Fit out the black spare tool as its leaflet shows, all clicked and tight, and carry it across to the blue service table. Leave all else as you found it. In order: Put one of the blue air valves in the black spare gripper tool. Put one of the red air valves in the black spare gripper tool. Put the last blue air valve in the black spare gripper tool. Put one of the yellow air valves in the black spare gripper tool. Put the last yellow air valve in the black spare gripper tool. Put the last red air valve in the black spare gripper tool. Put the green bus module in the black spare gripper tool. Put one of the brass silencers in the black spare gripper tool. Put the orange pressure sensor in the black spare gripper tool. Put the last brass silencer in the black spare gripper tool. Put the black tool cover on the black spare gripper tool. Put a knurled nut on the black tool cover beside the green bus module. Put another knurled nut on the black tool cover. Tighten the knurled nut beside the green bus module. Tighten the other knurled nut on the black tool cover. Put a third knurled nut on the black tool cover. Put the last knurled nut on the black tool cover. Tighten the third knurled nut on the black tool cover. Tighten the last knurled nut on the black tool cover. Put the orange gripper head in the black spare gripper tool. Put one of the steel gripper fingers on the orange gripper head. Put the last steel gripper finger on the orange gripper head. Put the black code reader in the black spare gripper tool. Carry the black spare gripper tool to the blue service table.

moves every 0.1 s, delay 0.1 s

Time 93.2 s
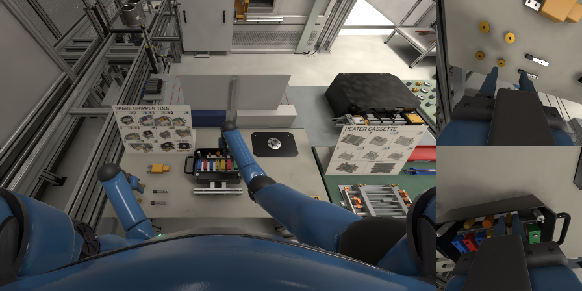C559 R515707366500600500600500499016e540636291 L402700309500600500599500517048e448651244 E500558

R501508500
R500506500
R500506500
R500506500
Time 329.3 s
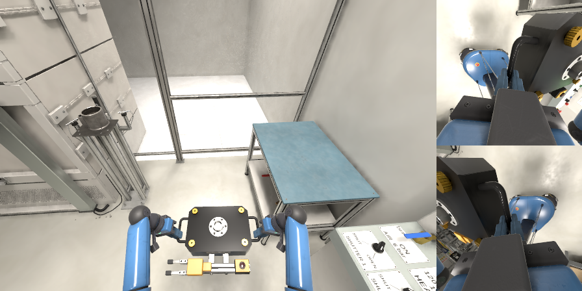C543 R546701320451587502587549502012e556657238 L458702320550587500587450498012e447657239 E500542

B543500500
B543499500
B542500500
B542500500
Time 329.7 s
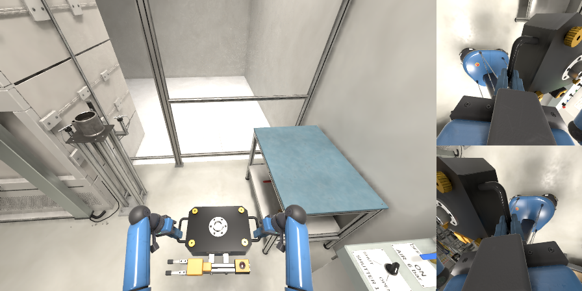C543 R546701320451587502587548502012e556657238 L458702320550587500587450498012e447657239 E500542

B542500500
B542499500
B541500500
B540500500
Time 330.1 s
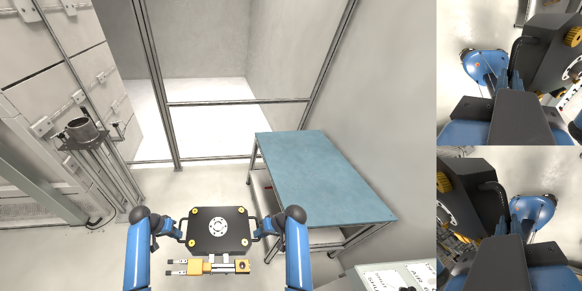C543 R546701320451587502587549502012e556657238 L458702320550587500587450498012e447657239 E500542

B540500500
B540499500
B540500500
B540500500
